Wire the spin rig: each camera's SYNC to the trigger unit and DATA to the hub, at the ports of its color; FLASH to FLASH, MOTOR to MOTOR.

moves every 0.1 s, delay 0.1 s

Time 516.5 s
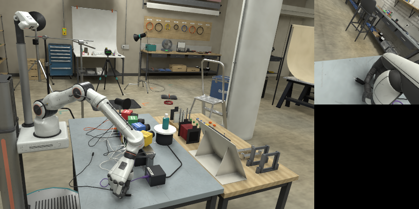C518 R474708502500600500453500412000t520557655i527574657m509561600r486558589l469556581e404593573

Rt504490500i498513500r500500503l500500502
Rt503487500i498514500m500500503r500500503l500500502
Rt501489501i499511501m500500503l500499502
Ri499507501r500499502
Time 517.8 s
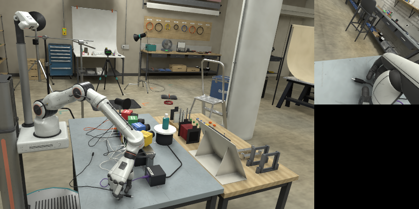C518 R474708502500600500453500412010t524544655i525590657m509561605r486557594l470555585e404593573

hold
R504500498i499499501
R512501495
R512502494
hold
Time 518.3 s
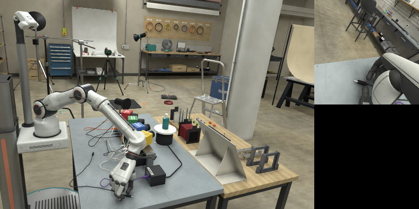C518 R478708500500600500453500412009t524544655i525589657m509561605r486557594l470555585e406597572

hold
R500501501500499500500
R500501501500496500500
R499501501500492500500
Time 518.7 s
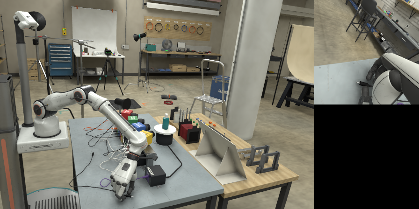C518 R478708500500600500455500411009t524544655i525589656m509561605r486557594l470555585e406597572

R499501501501489500500
R499501501501487500500
R499501501500488500500
R499500502500491499500
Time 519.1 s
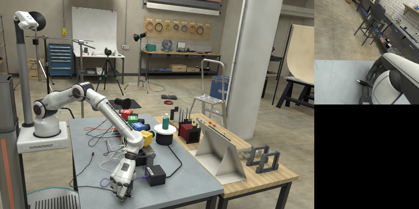C518 R478708500500600500471500404009t524544655i525589657m509561605r486557594l470555585e403592573

R499501502500495499500
R499501501500498500500
hold
hold
Rt500504500i500495500
